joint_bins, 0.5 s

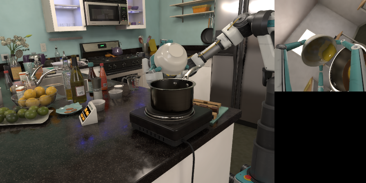R joints 40 35 -37 77 -32 53 -93, 676 -45 279, 27 94 20, 6 19 -98, 107, tips 0 -59 198, 50 31 199, -52 34 199. Torso joints 407. Base. Camera 1134 529 371, -45 -85 -28, -87 48 -5

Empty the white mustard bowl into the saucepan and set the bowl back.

126 126 129 127 132 128 123 134 128 128 128 128 128 128 128 128 128 128 128 128 128
